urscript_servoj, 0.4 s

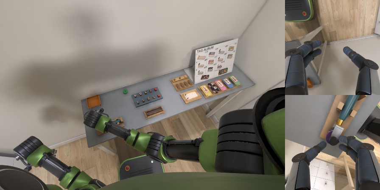R joints -54 16 81 -11 -58 -163, 419 219 103, 0 0 -100, -77 -64 0, 28, tips 0 -23 146, 12 22 146, -12 22 147. L joints 46 -13 119 -23 -73 -144, 293 502 132, 0 0 -100, 15 99 0, 51, tips 0 34 145, 12 -33 146, -12 -33 146. Torso joints 782. Base. Camera 98 -13 922, 50 -12 -86, -22 -97 0
servoj([-0.9484, 0.2822, 1.4058, -0.1998, -1.0161, -2.8368]) # right
rq_move(198) # right
set_thumb([0.000, -0.023, 0.146]) # right
set_index([0.012, 0.022, 0.146]) # right
set_middle([-0.012, 0.022, 0.147]) # right
servoj([0.8077, -0.2313, 2.0750, -0.3962, -1.2667, -2.5212]) # left
rq_move(152) # left
set_thumb([0.000, 0.034, 0.145]) # left
set_index([0.012, -0.033, 0.146]) # left
set_middle([-0.012, -0.033, 0.146]) # left
set_torso([0.782])
set_base([0.000, 0.000, 0.0000])

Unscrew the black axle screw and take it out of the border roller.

servoj([-0.9766, 0.2883, 1.3887, -0.3702, -1.0709, -2.5488]) # right
set_thumb([0.000, -0.023, 0.145]) # right
set_middle([-0.012, 0.023, 0.147]) # right
rq_move(153) # left
set_index([0.012, -0.034, 0.147]) # left
set_middle([-0.012, -0.034, 0.147]) # left
set_base([0.000, 0.000, -0.0002])
